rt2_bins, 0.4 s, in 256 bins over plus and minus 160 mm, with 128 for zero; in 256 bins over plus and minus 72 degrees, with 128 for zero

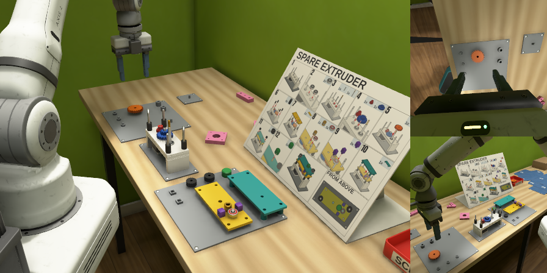R 653 -2 136, 0 0 -100, 59 -81 0, 65. Base. Camera -485 -404 568, 87 14 -48, 16 -99 0

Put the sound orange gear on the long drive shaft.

0 137 137 75 128 128 128 104 128 128 128
